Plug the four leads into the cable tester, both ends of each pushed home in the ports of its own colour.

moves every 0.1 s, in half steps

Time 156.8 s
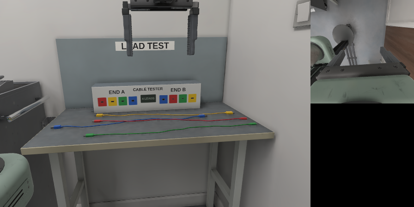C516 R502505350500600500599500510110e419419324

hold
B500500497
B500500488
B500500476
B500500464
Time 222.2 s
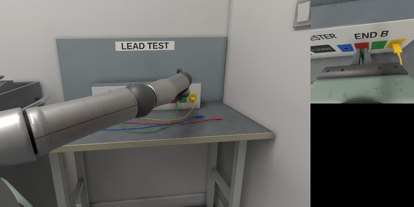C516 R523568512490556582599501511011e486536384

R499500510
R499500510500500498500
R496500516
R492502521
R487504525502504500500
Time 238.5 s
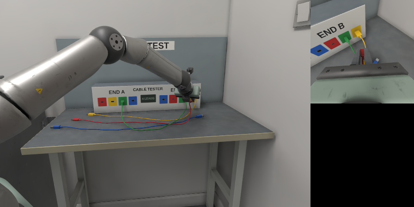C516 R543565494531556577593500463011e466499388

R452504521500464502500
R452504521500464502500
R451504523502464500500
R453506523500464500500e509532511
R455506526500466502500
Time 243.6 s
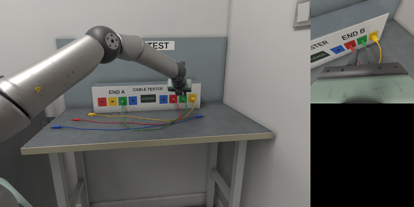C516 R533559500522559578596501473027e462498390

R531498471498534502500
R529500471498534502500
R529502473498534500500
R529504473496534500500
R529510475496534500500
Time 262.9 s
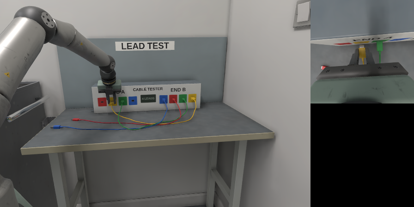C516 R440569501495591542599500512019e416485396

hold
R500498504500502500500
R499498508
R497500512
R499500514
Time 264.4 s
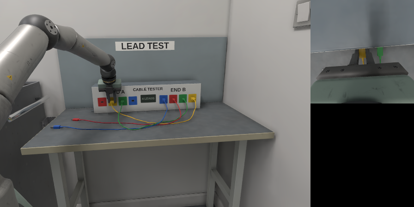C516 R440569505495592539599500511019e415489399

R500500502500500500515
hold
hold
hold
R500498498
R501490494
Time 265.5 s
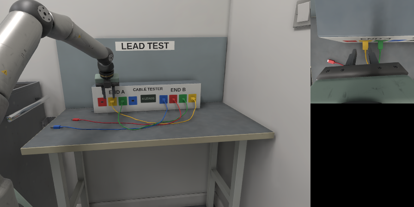C516 R437561498491592539598500521034e416480392

R462510480500466500500
R458510482500466500500
R462512482500466500500
R462514482500466502500
R460510482500466502500
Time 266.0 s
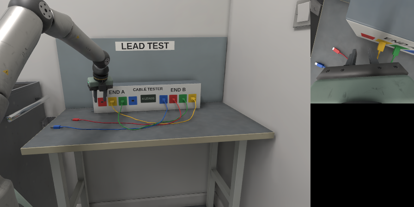C516 R426565492479591534585500552034e417478390

R460510480500464500500
R460512480500464500500
R462512480500466500500
R462512480500466500500
R462510482500466502500
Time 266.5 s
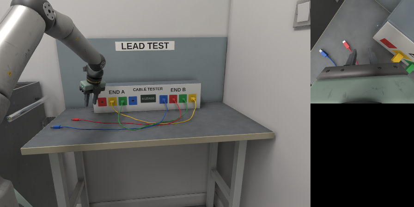C516 R414568487469591526563500578034e419478390

R462512480500466502500
R462512480502466500500
R462512480500466500500
R464512480500466500500e493508507
R466510482500468502500e491508507
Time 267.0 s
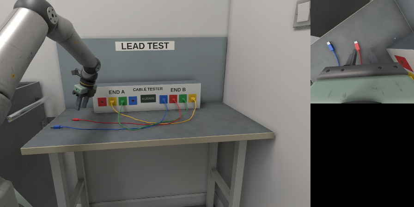C516 R404571482461591514534500594034e419479391

R468508483500472502500
R477508488500480500500
R487504493500488500500
hold
hold
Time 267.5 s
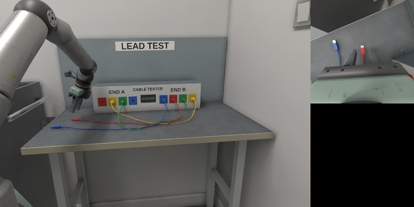C516 R398572479459591508518500598034e418481393

hold
R500514500
R500528500500498500500
R500540500
R500546500
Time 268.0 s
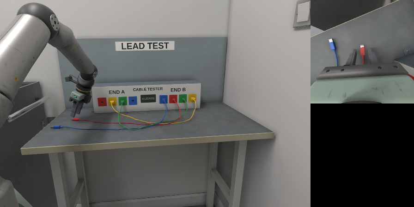C516 R398579479459591507517500599034e419483394

R500538500
R500524500
R500512500
hold
hold
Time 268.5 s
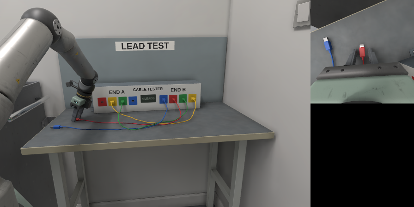C516 R398584479459591507517500599034e419486396

R500498500500498500465
hold
hold
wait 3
R500488500
R500474500500502500500
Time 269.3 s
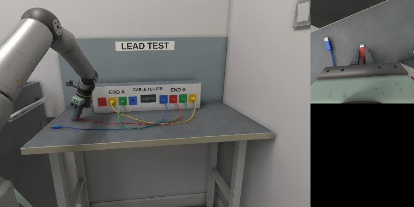C516 R398583479459591507516500599015e419485396

R504454500500506500500
R510444503500512500500
R517456508500522500500
R521478510500530500500
R525492511500534500500
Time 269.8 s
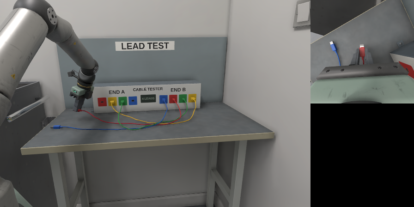C516 R401572480460591512529500596015e419479391

R525494511500534500500
R527494513500534500500e491488491
R525494511500534500500e489490491
R525496511500534500500e491490491
R527496511500534500500e493492491
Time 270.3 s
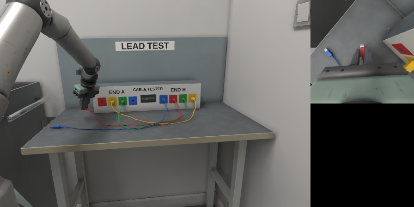C516 R409571483467591526562500579015e417476388

R527494511500532500500e491492491
R527494511500534500500
R527494511500534500500
R527496509500534500500
R527496509502534498500
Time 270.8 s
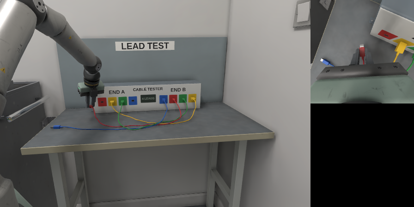C516 R417569486477591535584501554015e415474387

R527494509502534498500
R527494509500534500500
R527494511500534500500
R527496513500532500500
R524496517500530500500
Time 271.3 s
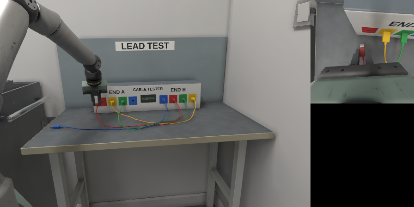C516 R424568489490590541597500525015e410474386

R517502530500524500500
R506508541500516500500
R500510538
R499506526
R501502512
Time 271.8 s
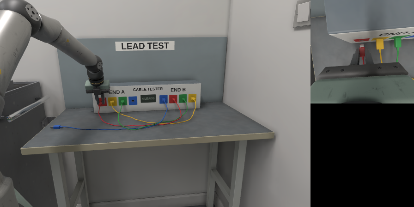C516 R426569498495591542599500512015e408481392

R500500504
hold
hold
R499500506498502500500
R499500512
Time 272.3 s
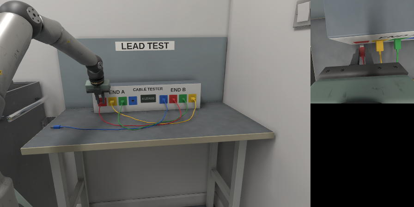C516 R426569499495591542599500511015e407482393

R499502514
R499500512
R496502516
R496502522
R493504525
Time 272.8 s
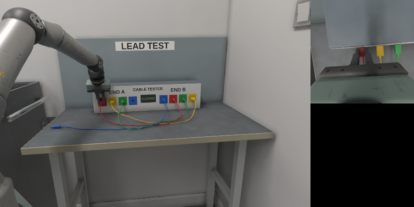C516 R426569503495591541599500511015e407485396

R493506525
R493506527
hold
hold
R497504514504500500500
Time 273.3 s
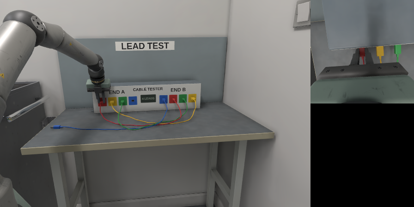C516 R426569503495592539599500511015e407487397

R500502504500500500500e492500499
R500502502
R500502504500500500516
R500502504
hold
hold
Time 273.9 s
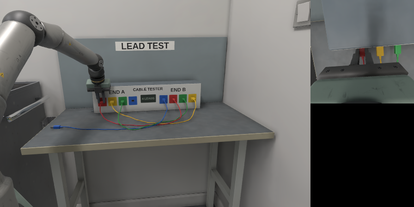C516 R426569502495592538599501511015e406487397

hold
hold
hold
hold
R500498498
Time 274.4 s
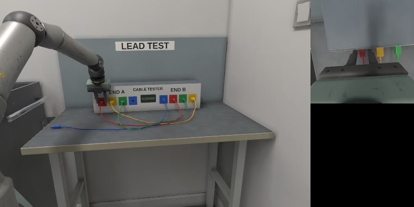C516 R426569503495592538599500511031e406487397

R501488492
R502478484
R497466470500494500500
R488460459500486500500
R478476456500476500500
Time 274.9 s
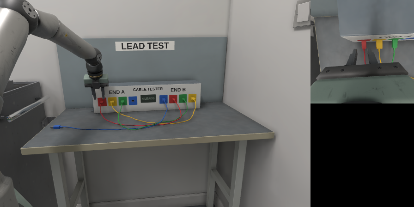C516 R424561495493592539598500518031e407479391

R470500461500468500500
R467510465500464500500
R465510464500464500500
R465512464500464502500
R465510464500464502500
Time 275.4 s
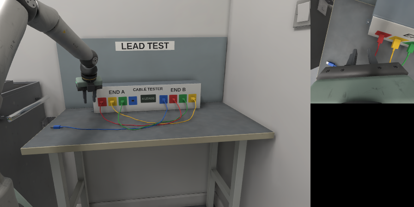C516 R415564485480592534586500551031e411472385

R467510465500464500500
R465510464500464500500
R466512462500466502500e505490490
R468512463500466502500
R468510463500464500500
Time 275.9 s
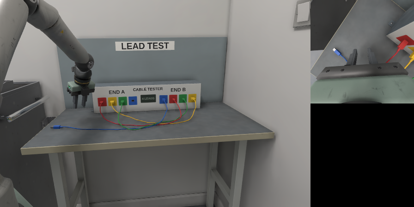C516 R405567475469591526564500577031e413469382

R469510465500464500500
R466510462500464502500
R468510463500464502500
R468510463500466500500
R468510463500466500500
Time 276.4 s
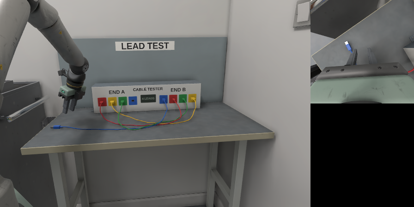C516 R396570464462591514534500594031e415468380

R470512461500464502500
R470510463500464502500
R469510467500468500500
R475508469500472500500
R482506478500480500500
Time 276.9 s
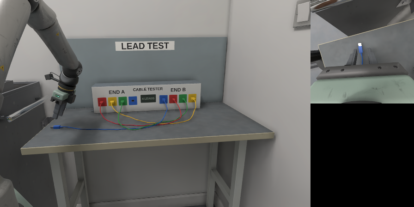C516 R388572455459591502504500600031e416468380

R489504487500488500500e492502499
Re492502501
hold
R502500500500500500500
R500500500
R500502500
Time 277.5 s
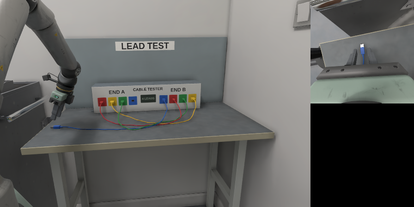C516 R387573454459591500500500600031e415468380

R500512500
R500526500500498502500
R500540500
R500546498500498502500
R498536498
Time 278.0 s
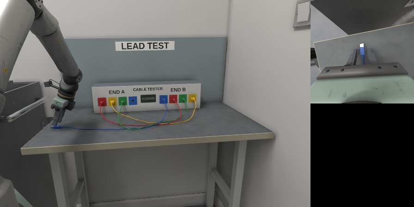C516 R387579454458591499499500600031e416471384

R500524500
R500512500
hold
hold
R500500502500500500469
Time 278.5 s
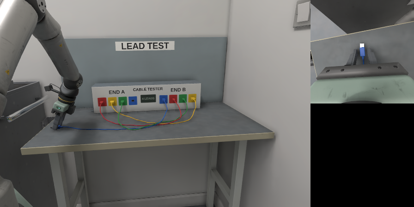C516 R387584454457590499499500600031e416472385

hold
R500500500
hold
hold
hold
R500486500
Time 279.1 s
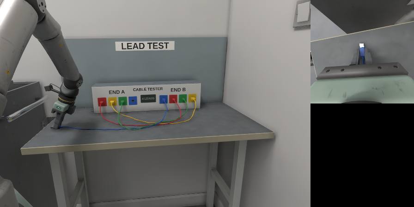C516 R387584454457590499499500600013e416473385

R502470500
R510448505500504500500
R523436510500512500500
R542448518500522500500
R560470526500532500500e508488485
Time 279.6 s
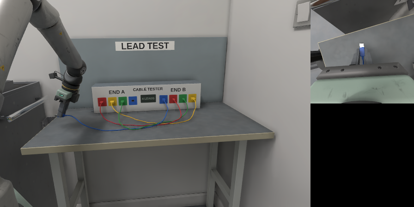C516 R394570457458590505511500599013e418467379

R565482531500536500500
R565486531500536500500
R569488529500536500500
R571488529500536500500
R569486531500536498500
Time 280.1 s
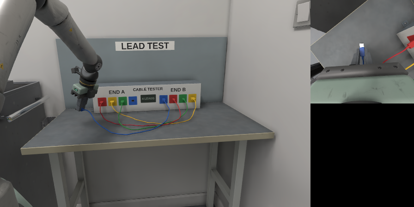C516 R414566465462590519545500589013e421466378

R569488531500536498500
R569488529502536500500
R569488529502536500500
R569488529500536500500
R570488527500536500500e501508510
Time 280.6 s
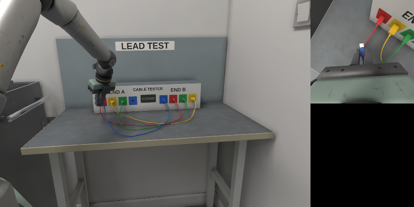C516 R433563473471590531573500568013e425467379

R571490529500536500500
R569492531500536500500
R571496535500536498500
R568502539500536498500
R568508543500536500500
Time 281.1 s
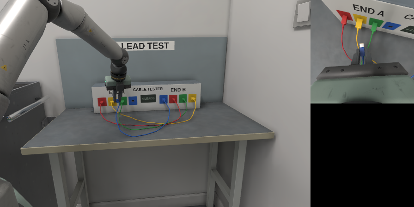C516 R453562483484591539592500539013e426472384

R570514545502536500500
R565518549502534500500
R555520552500530500500
R537520554500522498500
R517518552502512498500
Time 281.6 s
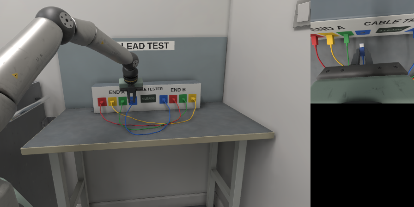C516 R467567497495591542599500513013e430485395

R504514541
R499510528500502500500
R498504516
hold
hold
hold
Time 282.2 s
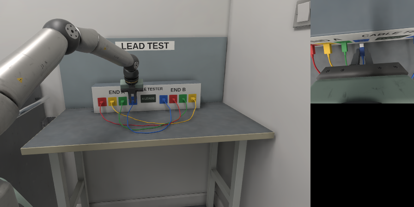C516 R468569502495590542599500511013e431492399

R500500504
R499502508
R499502508
R499500510500500502500
R499500514
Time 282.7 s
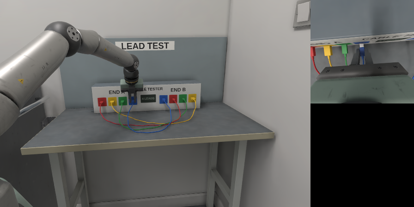C516 R467569504495591542599500511013e431494401

R498502516
R494500519
R492502523
R489502525
R487504525
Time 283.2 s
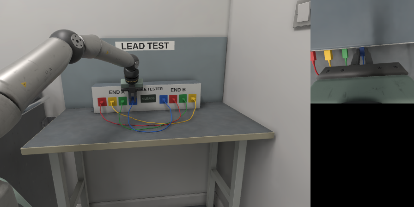C516 R467569507495591541599501511013e432500403

hold
hold
R487504525506498501500
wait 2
R495502514504498500500
R498500504500500500500
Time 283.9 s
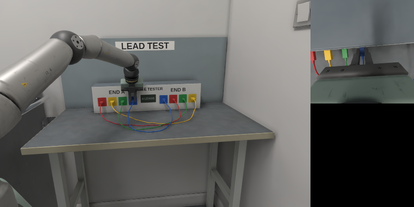C516 R467569507495591540599500511013e432500403

R500500502
R498500504502498500515
hold
hold
hold
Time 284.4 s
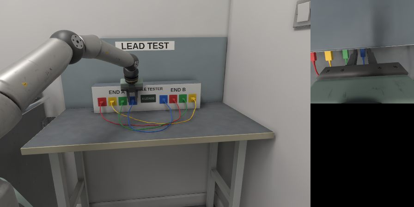C516 R467569508495591540599500512028e432499403

R500500498
R501492492e492492499
R501480486
R505464474
R506448462
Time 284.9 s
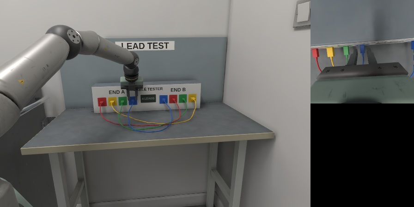C516 R467565504495591540599500511028e431494401

R505438450
R506436442
R508434437
R509434435
R508440441
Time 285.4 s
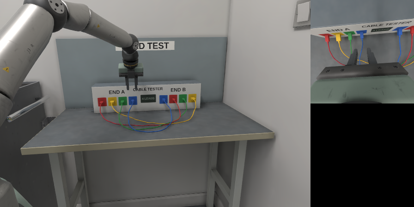C516 R469547488495591541599500512028e428476387

R507450448
R506464464
R502478478
R501492492
R500498498
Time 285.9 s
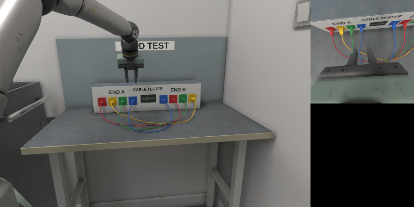C516 R470538479495591541599500512028e427468379

hold
hold
hold
hold
hold
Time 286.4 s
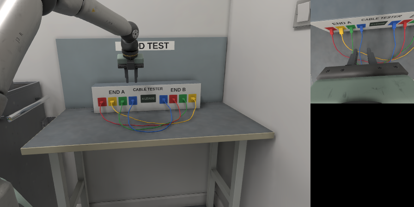C516 R470538479495591540599500512028e427468379

hold
hold
hold
hold
hold
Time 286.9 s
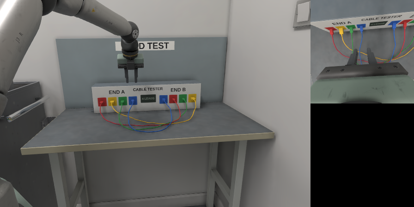C516 R470538479495591540599500512028e427468379

done
